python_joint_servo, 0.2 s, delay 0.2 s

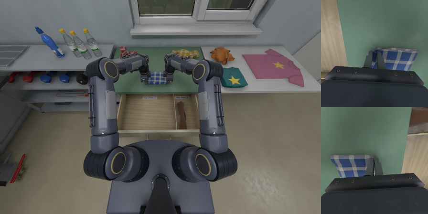R joints -11 68 4 52 -27 63 -65, 644 -66 775, 6 1 -100, -100 0 -6, 3. L joints -6 64 6 58 -30 61 -67, 641 116 776, 7 0 -100, 100 0 7, 12. Torso joints 435. Base. Head 0 60. Camera 40 0 1432, 50 0 -87, 0 -100 0
right.servo_j([-0.196, 1.192, 0.071, 0.913, -0.470, 1.099, -1.130])
right.gripper.move(0.003)
left.servo_j([-0.102, 1.119, 0.104, 1.007, -0.520, 1.056, -1.164])
left.gripper.move(0.012)
torso.move(0.435)
base.move(0.000, 0.000, 0.000)
head.move(0.000, 1.050)

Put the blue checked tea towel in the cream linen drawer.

right.servo_j([-0.200, 1.194, 0.076, 0.873, -0.463, 1.145, -1.144])
right.gripper.move(0.001)
left.servo_j([-0.105, 1.126, 0.111, 0.957, -0.510, 1.108, -1.183])
left.gripper.move(0.007)
